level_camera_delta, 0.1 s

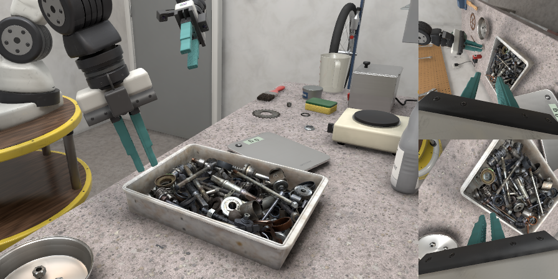R -110 267 529, 29 96 3, 90 -28 32, 12. L -47 146 832, 0 50 -87, 28 83 48, 37. Camera 403, 0 40 92, 100 0 0

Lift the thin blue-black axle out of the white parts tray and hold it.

R514509506496484508500 L500499492501515488500
